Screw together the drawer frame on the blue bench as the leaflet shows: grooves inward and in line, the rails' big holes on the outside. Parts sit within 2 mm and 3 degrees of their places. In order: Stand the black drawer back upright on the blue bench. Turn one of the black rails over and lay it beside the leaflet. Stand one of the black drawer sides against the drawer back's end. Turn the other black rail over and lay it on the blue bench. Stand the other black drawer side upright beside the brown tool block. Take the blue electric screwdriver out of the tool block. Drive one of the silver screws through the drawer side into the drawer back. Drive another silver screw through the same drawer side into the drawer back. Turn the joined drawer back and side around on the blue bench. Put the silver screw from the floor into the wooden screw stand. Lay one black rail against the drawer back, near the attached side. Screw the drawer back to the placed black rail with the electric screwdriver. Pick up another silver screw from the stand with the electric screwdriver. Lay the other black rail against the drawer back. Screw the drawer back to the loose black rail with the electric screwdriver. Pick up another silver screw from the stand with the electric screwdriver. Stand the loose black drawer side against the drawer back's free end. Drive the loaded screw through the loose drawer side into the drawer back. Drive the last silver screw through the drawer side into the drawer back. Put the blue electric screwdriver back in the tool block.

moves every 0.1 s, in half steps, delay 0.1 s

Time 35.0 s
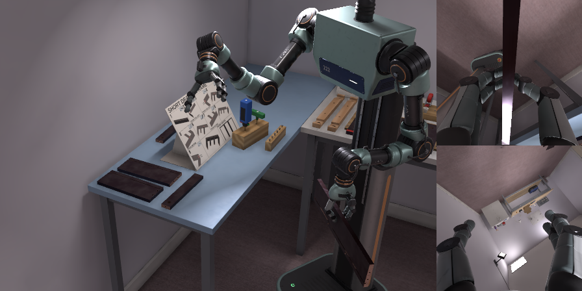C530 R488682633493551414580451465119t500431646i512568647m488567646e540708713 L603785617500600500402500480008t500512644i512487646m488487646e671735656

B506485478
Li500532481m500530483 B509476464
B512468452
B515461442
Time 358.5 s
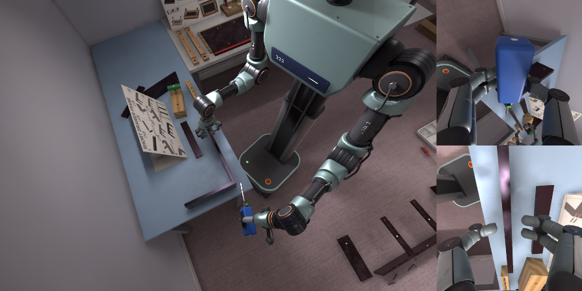C566 R472730372499600495409497458036t500473630i512526630m488526630e532683427 L513721266446584507416446500035t500528646i512476645m488476645e603679316

R482410459467494512500 L454434519453548534500
R483420460467494512500 L459430518452546536500
R485436469473496510500 L461426518449544535500
R491460482483498507500 L465426521448540534500
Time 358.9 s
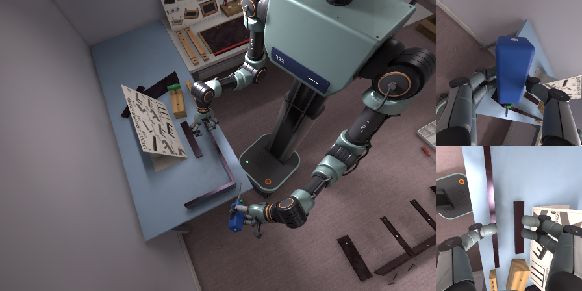C566 R468712363491596473412480457036t500473630i512526630m488526630e529683429 L503707269428569503440435546035t500528646i512476645m488476645e603680319

R496478491 L468422521445536536500
L473420520443534534500
L477418519441530534500
L478412521438528533500
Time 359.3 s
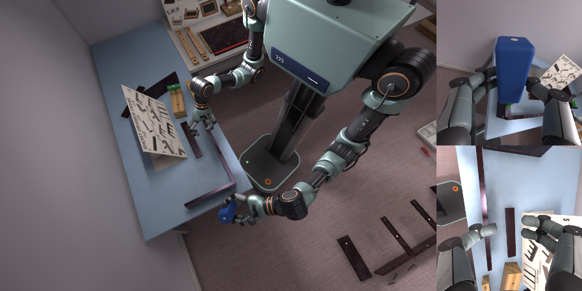C566 R466706360488593466413474458036t500473630i512526630m488526630e528683429 L495691272414551501471450582035t500528646i512476645m488476645e604681322

L485418521441522531500
L489422518444518529500
L493440515457512522500i500534483m500534483
L498458511469508515500
